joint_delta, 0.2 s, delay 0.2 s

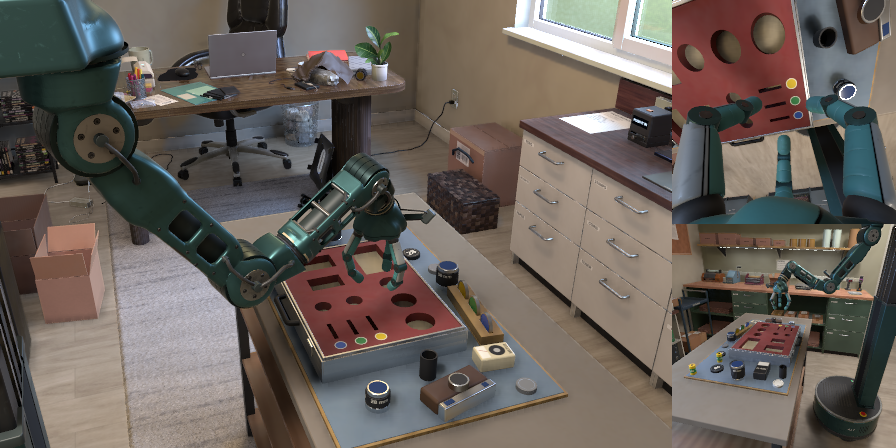R joints -13 29 92 19 -85 154, 561 143 198, 0 0 -100, -74 -68 0, 59, tips 0 -38 152, 33 19 152, -33 19 152. Torso joints 772. Base. Camera 59 -884 885, 33 83 -45, 93 -38 -1

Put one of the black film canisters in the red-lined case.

R510499484495517503493t500504500i496498500m504498500
